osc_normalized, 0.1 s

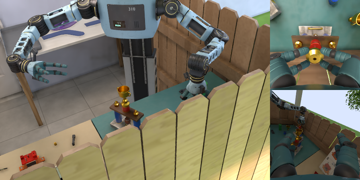R 541 -227 389, 16 98 -7, 93 -12 35, 112, tips 19 -66 131, 19 66 131, -19 66 131, -19 -66 131. L 452 385 203, 2 2 -100, -61 79 0, 23, tips 19 19 108, 19 -20 109, -19 -20 108, -19 19 109. Base. Camera 1397 373 1035, -75 -21 -62, -21 97 -8

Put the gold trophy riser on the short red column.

[0.000, 0.000, 0.000, 0.000, 0.000, 0.000, -1.00, 0.000, 0.000, 0.000, 0.000, 0.000, 0.000, 0.000, 0.000, 0.000, 0.000, 0.000, 0.000, 0.003, 0.002, -0.012, 0.000, 0.000, 0.000, 0.64, 0.000, 0.000, 0.000, 0.000, 0.000, 0.000, 0.000, 0.000, 0.000, 0.000, 0.000, 0.000, 0.000, 0.000, 0.000]
